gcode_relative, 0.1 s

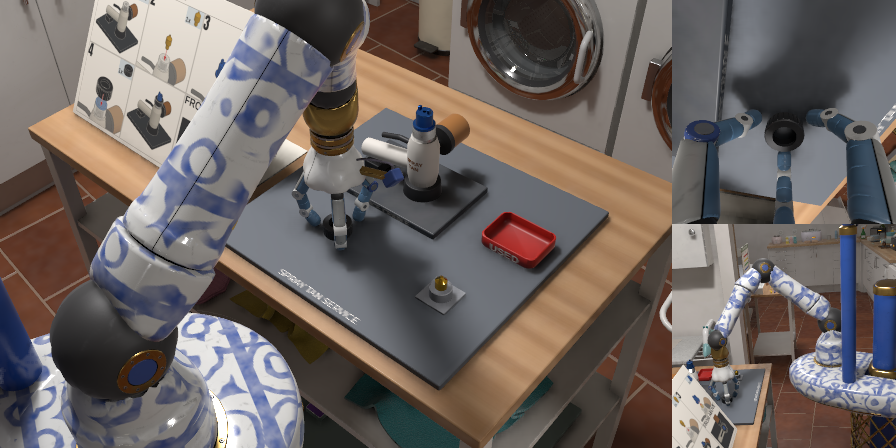R 398 308 876, 0 -1 -100, -98 -21 1, 58, tips 0 -37 146, 32 19 146, -32 19 146. Base. Camera 88 -527 1699, 25 69 -68, 92 -39 -5

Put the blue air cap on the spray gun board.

G91 G1 X-0.1 Y1.0 Z10.0 A0.0 B0.0 C0.0 S58.2
